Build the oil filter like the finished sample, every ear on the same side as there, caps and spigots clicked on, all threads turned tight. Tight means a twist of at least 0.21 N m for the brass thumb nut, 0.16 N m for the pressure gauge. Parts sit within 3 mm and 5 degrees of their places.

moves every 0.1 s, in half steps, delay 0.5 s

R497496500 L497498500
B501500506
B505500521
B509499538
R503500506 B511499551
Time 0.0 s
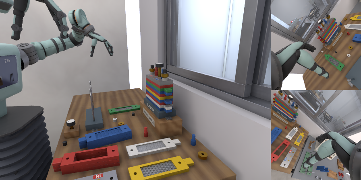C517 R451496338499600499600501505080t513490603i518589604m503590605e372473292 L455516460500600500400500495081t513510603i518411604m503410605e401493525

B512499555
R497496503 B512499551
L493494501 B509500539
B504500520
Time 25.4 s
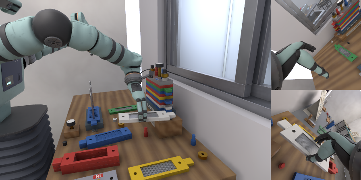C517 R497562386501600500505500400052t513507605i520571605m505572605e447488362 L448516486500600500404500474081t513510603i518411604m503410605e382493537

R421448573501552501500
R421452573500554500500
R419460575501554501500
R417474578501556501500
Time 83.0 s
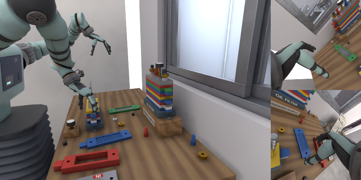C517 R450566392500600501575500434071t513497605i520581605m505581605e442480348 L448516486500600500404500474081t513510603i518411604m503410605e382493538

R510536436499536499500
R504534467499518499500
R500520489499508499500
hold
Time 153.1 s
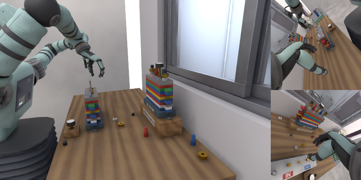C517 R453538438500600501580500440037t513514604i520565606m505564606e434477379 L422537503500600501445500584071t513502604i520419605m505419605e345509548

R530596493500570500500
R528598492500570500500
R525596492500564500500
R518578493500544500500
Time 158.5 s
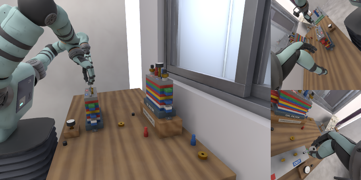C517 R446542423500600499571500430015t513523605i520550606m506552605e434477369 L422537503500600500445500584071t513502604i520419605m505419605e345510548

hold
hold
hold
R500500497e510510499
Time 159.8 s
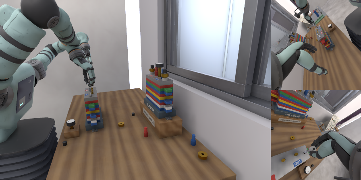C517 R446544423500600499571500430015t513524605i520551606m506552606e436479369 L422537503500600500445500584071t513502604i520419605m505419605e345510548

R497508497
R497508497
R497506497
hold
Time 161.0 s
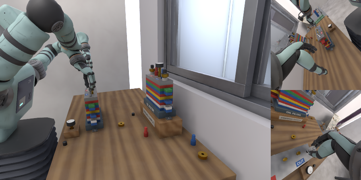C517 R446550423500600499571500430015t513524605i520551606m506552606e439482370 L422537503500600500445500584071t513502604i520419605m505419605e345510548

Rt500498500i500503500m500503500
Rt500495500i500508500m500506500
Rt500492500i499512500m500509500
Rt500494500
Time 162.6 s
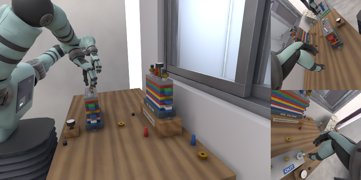C517 R450540412500600500571500430035t513516605i519564605m506563606e434477356 L441545499499600500434499575038t513486604i520435605m505435605e363512548

L603542473500476497500i501497501
L603540473500478497500t500503500e589518445
L603540473503478497500
L603540473503476497500
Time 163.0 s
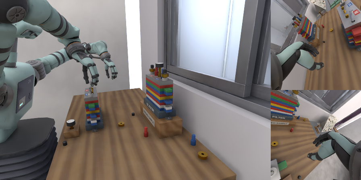C517 R455537398500600500571501430035t513516605i519563605m506563606e430478342 L464555493499600500422499563025t513478603i519440604m505440604e384516544

L603540473500476497500
L602540475500476497500
L599542475501476496500
L593544477501478496500
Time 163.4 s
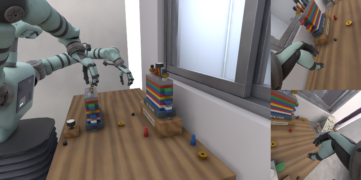C517 R455537398500600500571500430035t513516605i519563605m506563606e430478342 L487564487499600500413499549035t513484604i520437605m505437605e402520532

L565544483501484496500
L535540490
L514524497501496499500
L500508500
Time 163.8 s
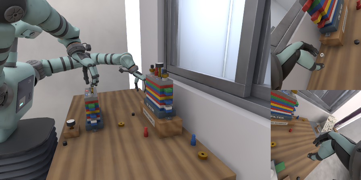C517 R456537398500600500571500430035t513516605i519563605m506563606e430478342 L510574482499600499406499533035t513485604i520437605m505437605e419528513

hold
hold
hold
hold
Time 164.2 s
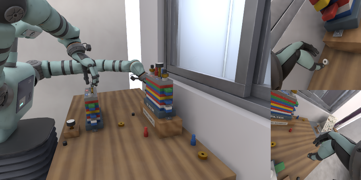C517 R456537398500600500571500430035t513516605i519563605m506563606e430478342 L521583479499600499403499525035t513485604i520437605m505437605e426535497

hold
R497496503 L492494500
hold
L493496501
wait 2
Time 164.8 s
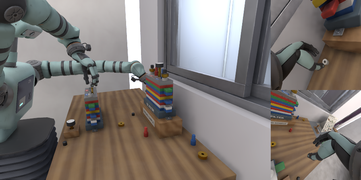C517 R456537398500600500571500430035t513516605i519563605m506563606e430478342 L521583479499600500403499525035t513485604i520437605m505437605e426535496

L494512500
L494528500
L493532499
L493530499
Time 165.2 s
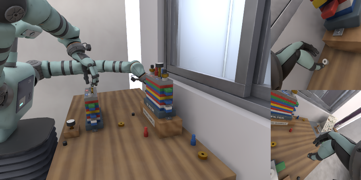C517 R455537398500600500571500430035t513516605i519563605m506563606e430478342 L520583479499600500403500525035t513485604i520437605m505437605e425535497

L494528500500500497500
L493524501
L493512501
L494500500
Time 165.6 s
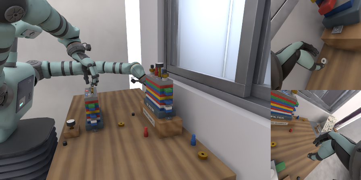C517 R455537398500600500571500430035t513516605i519563605m506563606e430478342 L520587479499600500403499525035t513485604i520437605m505437605e426538497

hold
hold
hold
Lt500495500i500505500m500505500
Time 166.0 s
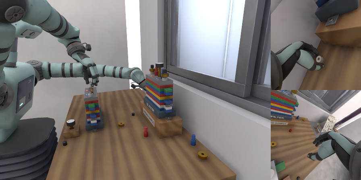C517 R455537398500600500571500430035t513516605i519563605m506563606e430478342 L520594479500600500403500525035t513485604i520437605m505437605e425541497

L494498500
Li500506500m500505500
Lt500496500i500506500m500506500
Li500506500m500505500
Lt500497500i500506500m500506500
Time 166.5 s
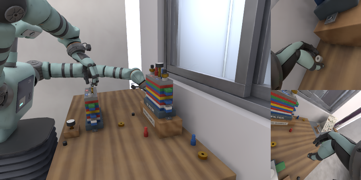C517 R455537398500600500571500430035t513516605i519563605m506563606e430478342 L520594479500600500403501525033t513484604i520438605m505438605e425541497

Lt500496500i500506500m500506500
Li500506500m500506500
L493494499t500499500i499502499m500501499
L493488499t500494498i499502498m500502498
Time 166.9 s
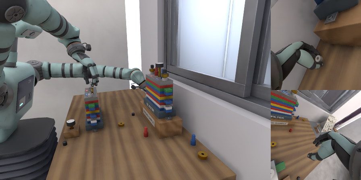C517 R455537398500600500571500430035t513516605i519563605m506563606e430478342 L520594479500600500403501525020t513478604i520446606m505445606e425541497

L492472500t501489497i499503498m500504497
L487452499500506500500t501488497i499505499
L465432490500522500500i499505499
L438420486500540500500m499505498
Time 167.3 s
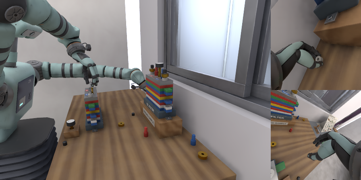C517 R455537398500600500571500430035t513516605i519563605m506563606e430478342 L520594479500600500403500525016t513478605i521451606m505449606e425541497

L417426482500554500500
L404438477499564501500
L401444474500570503500
R500498500 L401446474500570503500
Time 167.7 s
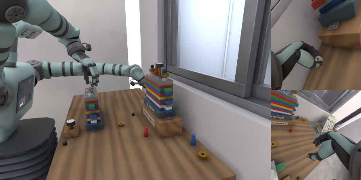C517 R456537398500600500571500430035t513516605i519563605m506563606e430478342 L517585478501600500405501532014t513476604i520450606m506449605e424535503

L401446474497570503500
L401448474499570501500
L401448474500570503500
L402446473500570503500
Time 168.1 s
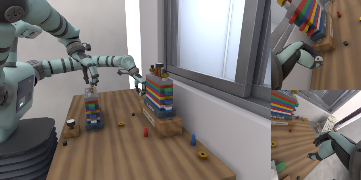C517 R455537398500600500571500430035t513516605i519563605m506563606e430478342 L498571474501600501429500570014t513476604i520450606m505449605e415528519

L402444473500572503500
L402446473500572503500
L402446473500570503500
L402448473500570503500
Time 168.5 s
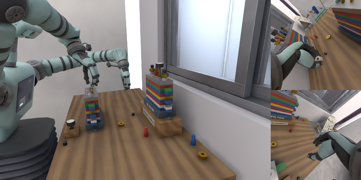C517 R456537398500600500571500430035t513516605i519563605m506563606e430478342 L477560469501600500473500596014t513476604i520450606m505449605e409523526

L404450474500568503500
L410456474500564503500
L431478482500548503500
L456498487500530503500
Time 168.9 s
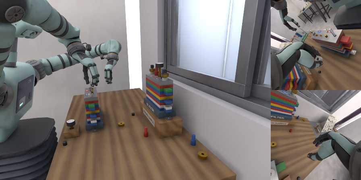C517 R456537398500600500571500430035t513516605i519563605m506563606e430478342 L457549463501600500526499597014t513476604i520450606m505449605e407517527

L477504494499516501500
L493500499499506501500
hold
hold
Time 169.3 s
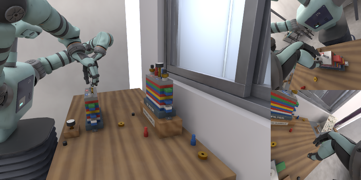C517 R455537398500600500571500430035t513516605i519563605m506563606e430478342 L438541458501600501565499576014t513476604i520450606m505449605e407512525

Lt499490497i499506498
hold
hold
hold
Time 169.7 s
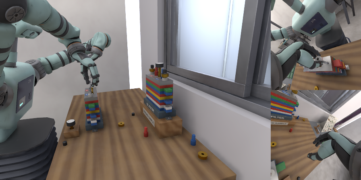C517 R456537398500600500571500430035t513516605i519563605m506563606e430478342 L436542458500600500570500571014t513476604i520450606m505449605e407512525

hold
L499498499
hold
L499498499
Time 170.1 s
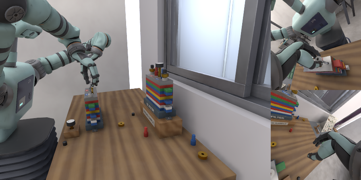C517 R456537398500600500571500430035t513516605i519563605m506563606e430478342 L436542458500600500570500571014t512476604i520451605m505449605e407512525

Lt502490497i499505498
hold
L497498500
L497502500
L497506500
L497508500
L497506500
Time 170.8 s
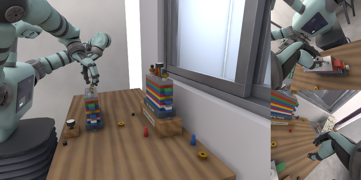C517 R456537398500600500571500430035t513516605i519563605m506563606e430478342 L436542457500600500570500571014t512476604i520451605m505449605e407512524

L497506500
L497506500
L497506500
L497508500
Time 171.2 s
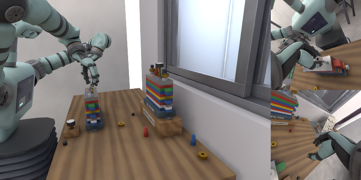C517 R456537398500600500571500430035t513516605i519563605m506563606e430478342 L436543457500600500570500571014t512476604i520451605m505449605e407513525

L497508500
L499508499
L499508499
L496506499
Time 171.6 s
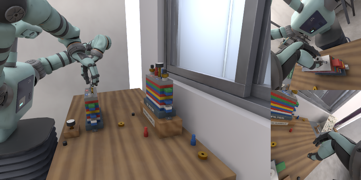C517 R456537398500600500571500430035t513516605i519563605m506563606e430478342 L436545458500600500570500571014t512476604i520451605m505449605e407514525

L496504499
L497500500
hold
hold
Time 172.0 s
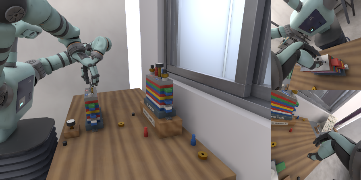C517 R456537398500600500571500430035t513516605i519563605m506563606e430478342 L436548458500600500570500571014t512476604i520451605m505449605e408515525

L497514500
L497528500t501492498i499504499m500503499
L499530499t500497500i500501500m500501500
L499522499t500501500i500499500m500499500
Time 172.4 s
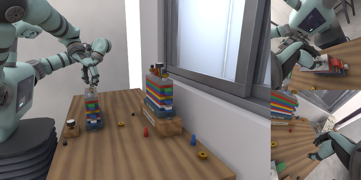C517 R456537398500600500571500430035t513516605i519563605m506563606e430478342 L436549458500600500570500571014t512476604i520451605m505449605e407516526

L497510500t500501500i500499500m500499500
Lt500502500i500498500m500498500
Lt500502500i500498500m500497500
Lt500505500i500493500m500493500
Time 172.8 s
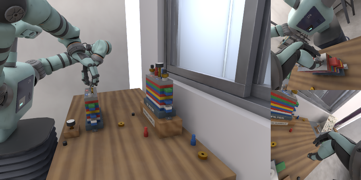C517 R456537398500600500571500430035t513516605i519563605m506563606e430478342 L436553458500600500570500571014t512477604i520451605m505448605e408518526

Lt500507500i500489500m500491500
Lt501504500
hold
R497498500t500498500i501502500m500502500 L497496500
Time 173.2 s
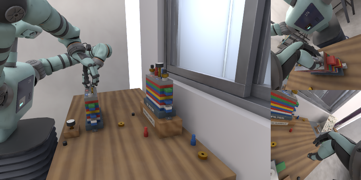C517 R456537398500600500571500430035t513516605i519563605m506563606e430478342 L436556458500600500570500571018t512479604i520449605m505446605e408519527

R504512507501504499500t500496500i501503500m500503500 L494480503500496500500
R516530518501512499500i500503500 L492462511500492500500
R528550531500520500500 L482456538500474500500
R538568544500526500500 L469460565500452500500
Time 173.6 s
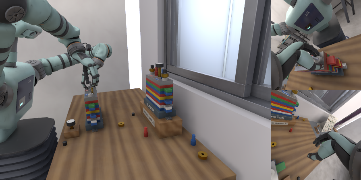C517 R456537398500600500571500430035t513516605i519563605m506563606e430478342 L436556458500600500570500571033t512484604i520439605m505438605e408519526

R542578551500530500500 L460468582500440500500
R542580551500530500500 L456476589500438500500
R542582548501530499500 L455480588500436500500
R544582547501532499500 L455480585501436501500
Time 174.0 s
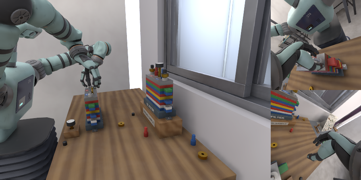C517 R458542401500600500567500426041t513512605i520566605m506566606e435480349 L435550460500600500566500575034t513484604i520438605m505437605e403516531

R542582542501530499500e537578571 L458480585501436501500
R538580538503526497500 L459482586499436501500
R525566525503516497500 L458482585500438500500
R513546513501508499500 L458480585501438501500
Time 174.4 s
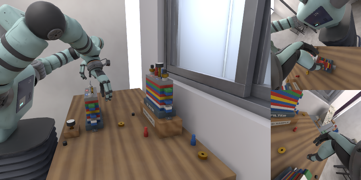C517 R468560412499600499549500413042t513512605i520567605m506566606e446492366 L427545478501600500526500596034t513484604i520438605m505437605e377515546

R504524501 L458480582501438501500
R500506497 L460482579501440501500e407492472
L470486561501454501500
L479488541501468501500
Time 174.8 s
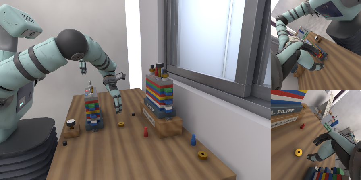C517 R477578422499600500529500404042t513512605i520567605m506566606e452506379 L418541497500600499477501597034t513484604i520438605m505437605e346511549

L490494521503484500500
L497496506
L499496499500500500500
hold
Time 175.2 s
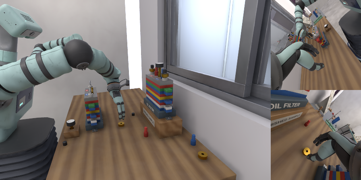C517 R478583423500600500527500404042t513512605i520567605m506566606e453509380 L409538515500600499437501577034t513484604i520438605m505437605e324509542

hold
hold
L499496496
R499498496 L500496494
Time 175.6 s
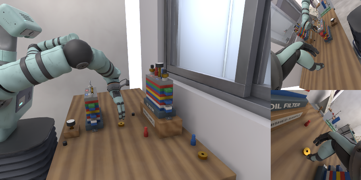C517 R478583423500600500527500404042t513512605i520567605m506566606e453509380 L407537520500600500429500570034t513484604i520438605m505437605e321508541

hold
hold
hold
R499512499
R499528499
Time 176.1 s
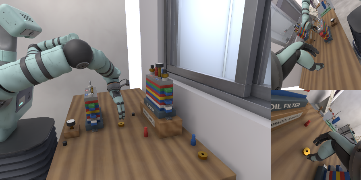C517 R478583423500600500527500404042t513512605i520567605m506566606e453509380 L407537520500600500429500570034t513484604i520438605m505437605e321508541

R499534496
R499532496
R499528499
R497524497
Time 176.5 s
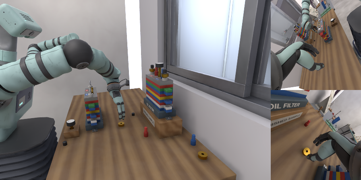C517 R478584422500600500527500404042t513512605i520567605m506566606e453510380 L407537519500600500429500570034t513484604i520438605m505437605e321508541

R497512497
hold
hold
hold
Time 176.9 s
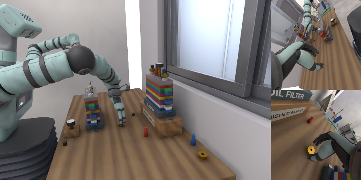C517 R478592422500600500527500404042t513512605i520567605m506566606e454515381 L407537519500600500429500570034t513484604i520438605m505437605e321508541

hold
R500498497t500506500i500495500m500494500
R500500497
Rt500506500i500495500m500494500
Rt500505500i500495500m500494500
Rt500504500i500495500m500494500
Rt500504500i500495500m500494500
